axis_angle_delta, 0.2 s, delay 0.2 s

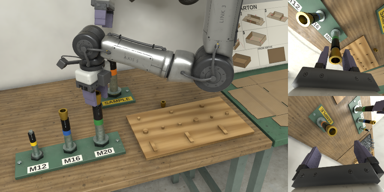R 481 -2 301, -8 41 -91, -25 87 41, 94. L 354 289 188, 0 -1 -100, -15 -99 1, 40. Base. Camera -68 914 672, 33 -77 -55, -92 -39 -1

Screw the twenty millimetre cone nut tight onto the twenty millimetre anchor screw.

right position: 0.0 0.1 0.0; rotation: 0.98 0.08 -0.18 0.1
left position: -0.1 0.2 0.0; rotation: 0.61 -0.49 0.63 0.8; gripper: 2.1
base: 0.0 0.0 0.0
